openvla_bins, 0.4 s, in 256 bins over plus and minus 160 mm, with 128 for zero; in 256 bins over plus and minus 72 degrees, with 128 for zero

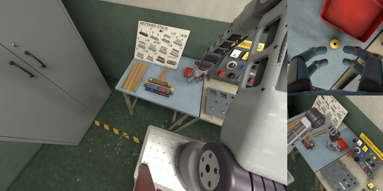R 396 -114 792, 0 48 88, 99 -13 7, 36, tips 18 -26 131, 18 26 131, -18 26 131, -18 -26 130. Camera 1502, 0 -48 -88

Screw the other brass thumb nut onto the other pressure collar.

128 134 138 128 128 128 73 128 128 128 128 128 128 128 128 128 128 128 128
